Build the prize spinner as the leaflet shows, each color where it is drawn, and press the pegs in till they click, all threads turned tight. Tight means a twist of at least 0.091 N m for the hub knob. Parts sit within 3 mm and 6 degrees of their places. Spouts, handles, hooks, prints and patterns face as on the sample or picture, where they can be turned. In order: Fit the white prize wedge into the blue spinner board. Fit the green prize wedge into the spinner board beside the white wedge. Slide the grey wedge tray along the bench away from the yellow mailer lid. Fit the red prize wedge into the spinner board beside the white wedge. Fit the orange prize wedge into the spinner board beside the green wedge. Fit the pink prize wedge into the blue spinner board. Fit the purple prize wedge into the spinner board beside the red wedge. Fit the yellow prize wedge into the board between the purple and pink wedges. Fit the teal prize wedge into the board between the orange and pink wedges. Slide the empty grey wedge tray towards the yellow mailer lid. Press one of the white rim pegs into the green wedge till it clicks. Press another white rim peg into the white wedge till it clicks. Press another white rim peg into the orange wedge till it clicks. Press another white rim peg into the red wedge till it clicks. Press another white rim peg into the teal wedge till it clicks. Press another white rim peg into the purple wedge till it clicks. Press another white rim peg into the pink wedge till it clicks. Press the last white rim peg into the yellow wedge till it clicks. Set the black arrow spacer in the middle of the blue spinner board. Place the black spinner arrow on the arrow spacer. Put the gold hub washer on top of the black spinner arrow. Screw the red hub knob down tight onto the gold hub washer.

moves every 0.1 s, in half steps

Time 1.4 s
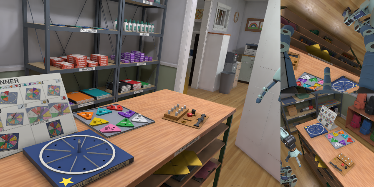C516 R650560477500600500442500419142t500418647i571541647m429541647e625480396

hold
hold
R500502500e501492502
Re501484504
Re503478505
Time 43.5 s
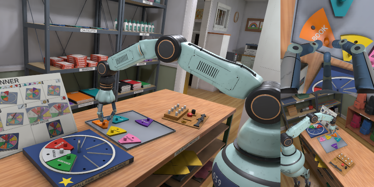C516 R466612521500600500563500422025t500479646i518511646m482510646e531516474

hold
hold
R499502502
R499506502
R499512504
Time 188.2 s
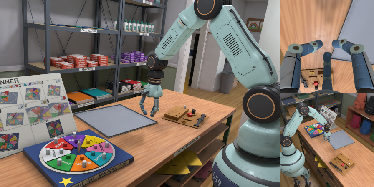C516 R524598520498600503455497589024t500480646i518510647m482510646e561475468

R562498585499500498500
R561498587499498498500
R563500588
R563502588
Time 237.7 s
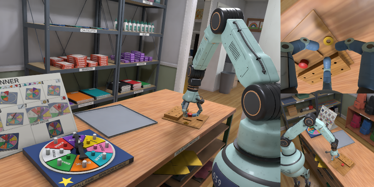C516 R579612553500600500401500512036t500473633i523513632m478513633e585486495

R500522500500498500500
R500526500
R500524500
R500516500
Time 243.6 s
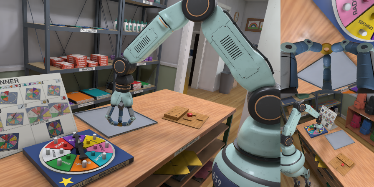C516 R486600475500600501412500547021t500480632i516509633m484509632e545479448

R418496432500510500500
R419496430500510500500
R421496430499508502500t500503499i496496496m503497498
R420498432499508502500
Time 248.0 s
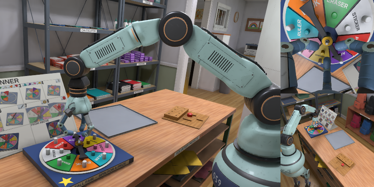C516 R452599447505600499419505558037t500473633i523513632m477513633e526499436

R500492500
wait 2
Ri500501501
Rt500494505i505504506m495504505
Rt500478514i520512515m480512514
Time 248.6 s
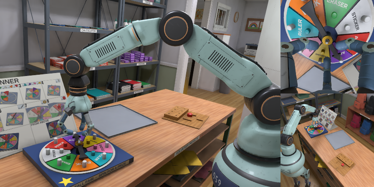C516 R452599447505600499419505558043t500470635i526515636m474515635e526498436

Rt500458515i532519515m467519515
Rt500456509i538522509m462522509
Rt500468501
Rt500482498i519511498m482511498
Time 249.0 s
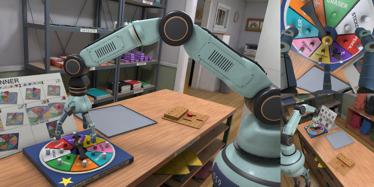C516 R452599447505600499419505558134t500424648i564537648m436537648e526498436

Ri509505498
hold
Rt500505500i496497499m504497499
R501492502t500515500i490494500m510494500
R508486509t500512500m510494500
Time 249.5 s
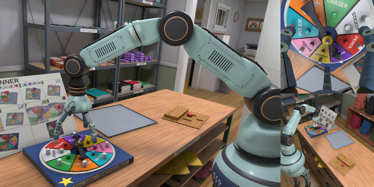C516 R452598447505600499419505558135t500424647i566538647m435538647e526498436

R522480523t500510499i491495499m509495499
R538480539t500505499i491495499m509495499
R556482557500498500500t500504500i491495500m510494500
R567488568t500505500i490494500m511494500
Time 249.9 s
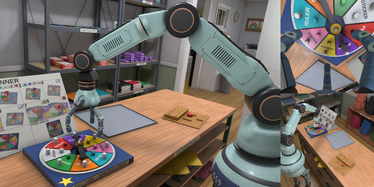C516 R460594455505600498419505558110t500435647i554531646m446531646e532490439

R574492574500498500500t500506500i489494500m511494500
R575496577500496500500t500508500i490494500m511494500
R575496577t500508500i490494500m511494500
R577496577502498501500t500508500i489494500m510494500
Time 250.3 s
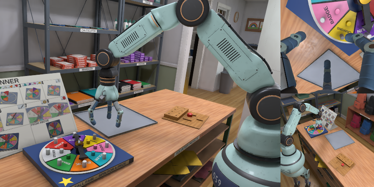C516 R477593472504600498417504556086t500443647i543525647m459524646e541482446

R575498577502498501500t500508500i490494500m510494500
R575500577500496500500t500509500i489494500m510494500
R575500577500496500500t500511500i490495500m509495500
R576500575t500512500i495497500m504497500
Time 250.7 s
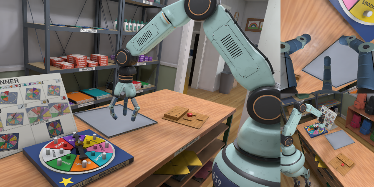C516 R493593488503600498416503554061t500454647i531518647m470517647e549477453

R576502575502498501500t500512500i496498500m503498500
R575504577i499499500m501500500
R575504577502496499500t500502499i494496499m506497499
R575506577t500505500i499499500m501500500
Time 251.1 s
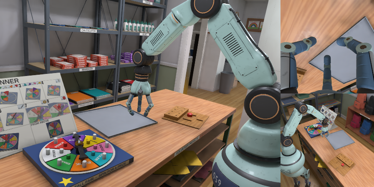C516 R510593505502600499415502552048t500465647i527516647m473516646e556475460

R576506575500498500500t500504499i496498499m503498499
R577508577500498500500t500504500i502501500m498501500
R575508577502496501500
R574510574m498501501
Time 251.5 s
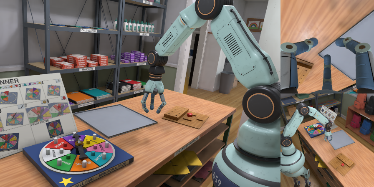C516 R526595521502600499414502551044t500469646i526515646m474515646e563475469

R574510574502498501500
R575512577
R577514577500496500500
R577514577
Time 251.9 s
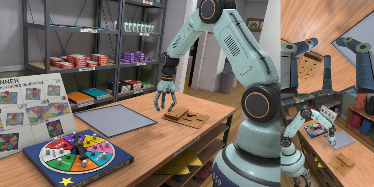C516 R542597538501600499413501549046t500469646i527515646m473516647e569478479

R575514577502498501500
R574514574502498501500
R576516575502496499500
R576518575
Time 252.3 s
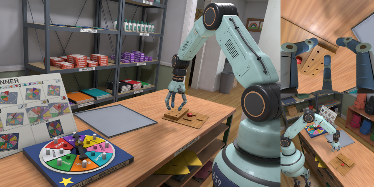C516 R559601554500600499412501547046t500469646i527515646m473516647e576484490

R576520575502498501500
R574520574502498501500
R574520574502496501500
R572522574
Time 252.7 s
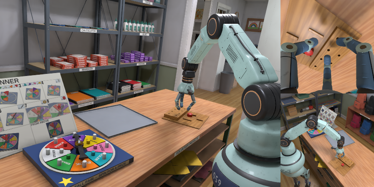C516 R575605570500600500411500545046t500469646i527515646m473516647e585492500

R564524565502498501500
R553526552
R534522533
R516516517
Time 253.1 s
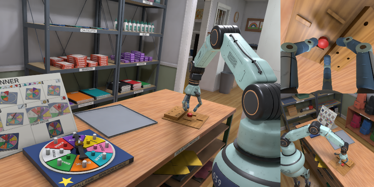C516 R587610582499600500410500544046t500469646i527515646m473516647e591502508

R507508506
R502504501
R500500500
hold
hold
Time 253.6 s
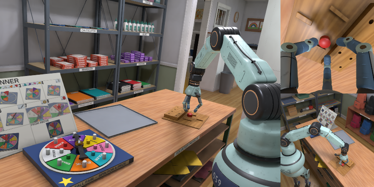C516 R588611583500600500410499544046t500469646i527515646m473516647e592503509

R498504499
R498510499
R498518499
R498524501
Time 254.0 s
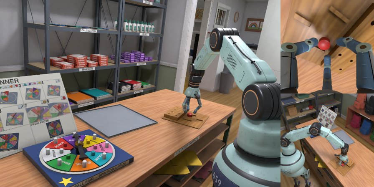C516 R587614582500600500410500544046t500469646i527515646m473516647e592504509

R499524502
R500520500
R500514500
hold
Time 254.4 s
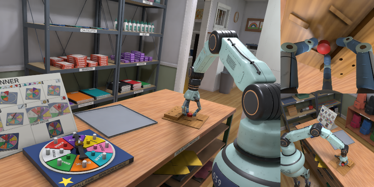C516 R587618583500600500410500544046t500469646i527515646m473516647e591507511

R500502500
Rt500504500i496498500m505497500
hold
Rt500504500
Rt500501500i499499500m502499499
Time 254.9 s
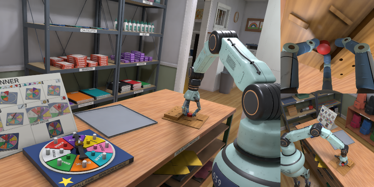C516 R587618583500600500410499544038t500473646i524514646m477513647e591507511

Rt500504499i495497499m506496498
Rt500503499i497498499m504497498
Ri497498499
Rt500504499i498499499m503497499
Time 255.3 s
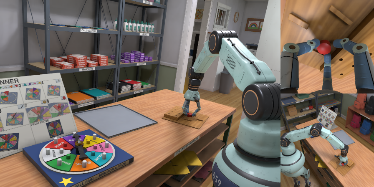C516 R587618583500600500410499544033t500473646i520512645m479513646e591507511

hold
Rm502497499
Rt500503499
hold
R500498500
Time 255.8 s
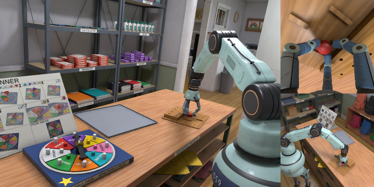C516 R587618583500600500410499544032t500474646i519511645m479513646e591507511

hold
R501496498
R504496495
R507498490
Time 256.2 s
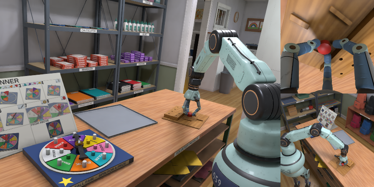C516 R587617582500600501410499544032t500474646i519511645m479513646e591506510

R508500486
R508500488
R505502491
R503502497
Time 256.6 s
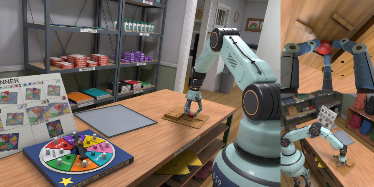C516 R589617580500600501410499544032t500474646i519511645m479513646e592504509

R501504498t500502499m502497499
Rt500501500m501499500
Rt500499500i501501500m499501500
Rt500497500i503502500m497502500
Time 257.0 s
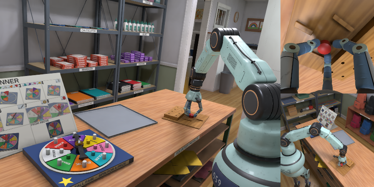C516 R589618579500600501410499544033t500474646i519511645m479514647e592504509

Rt500496500i504502500m496502500
hold
Ri504502501m497501500
Rm498500500
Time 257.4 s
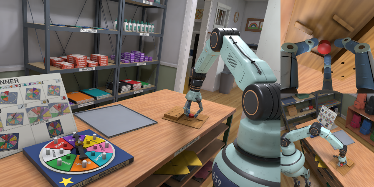C516 R589618579500600500410499544042t500470646i524513645m475516647e592504509

R500498500i503502501m498500500
R500488500t500499500
R500480500i502501501
R500484500
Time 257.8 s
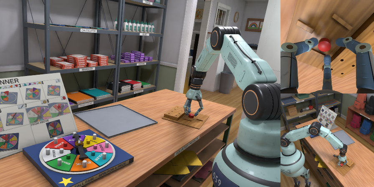C516 R589615579500600501410499544045t500469646i526515646m473516647e592503509

hold
hold
hold
R502502501500494500500t500502500i497499499m503498499
R504502501500486500500t500505499i493496498m507496498
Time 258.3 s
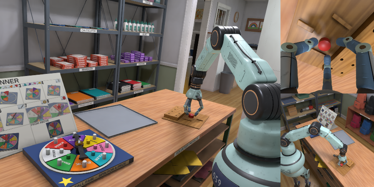C516 R589615579500600501409499543045t500469646i526515647m474515647e592502508

R503504503500478500500t500501499i497499499m502498499
R503506503500470500500t500505499i493496498m507496498
R505506504500466500500t500499501i503502501m497501501
R505506504500466500500
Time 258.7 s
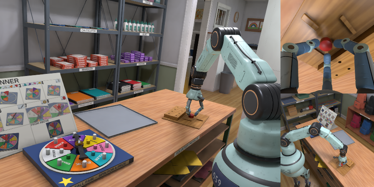C516 R590616580500600500403499523034t500473646i521512645m479512645e593504509

R505510504500470500500
R503512503500476500500t500504500i497498501m503499501
R502512501500486500500t500505500i497498500m503498500
R500510500t500505500i496498500m504498500
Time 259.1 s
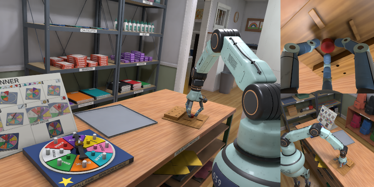C516 R591618581499600500400499506035t500475646i522513647m478513647e593505510

Rt500501500i499499500m501500500
R500502500t500503499i495497498m505497498
Rt500502500i497498500m503499500
Rt500504499i496498499m504498499
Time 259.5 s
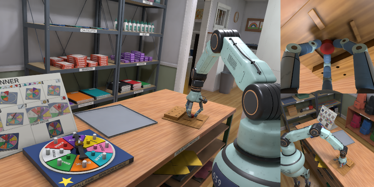C516 R591619581499600500400499505030t500477646i520512646m480511646e593506510

Rt500507498i492496497m508496497
Rt500509496i489493494m511493494
Rt500509496i489493494
R500494500500498500500m511493495
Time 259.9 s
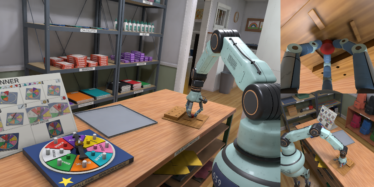C516 R591619581499600500400499505027t500478646i519511646m481511645e593506510

R497486497i489494495m511494495
R488476486500492500500t500509496
R475470474500484500500i488493495
R458468460500476500500
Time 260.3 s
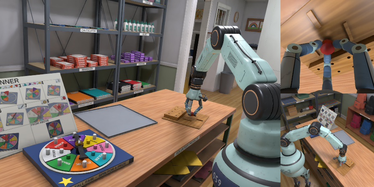C516 R588614578499600500400499499027t500479646i519511646m481511645e592501507

R445472448500468500500
R437476439500464500500
R435480437500462500500
R434482436498462499500
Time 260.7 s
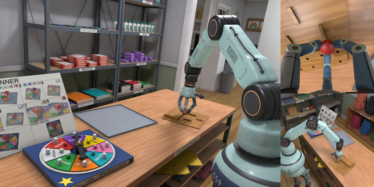C516 R575609565500600501404500473027t500479646i519511646m481511645e584491499

R435484437498462499500
R435484437498462499500
R434484436499462502500
R434484436499462502500
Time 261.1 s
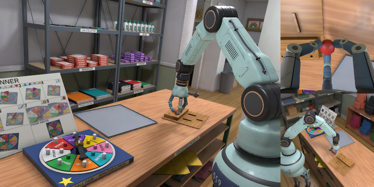C516 R561606552500600500415500447027t500479646i519511646m481511645e577484490

R435484437498464499500
R434484434498462499500
R435484437499464502500
R435486437499464502500
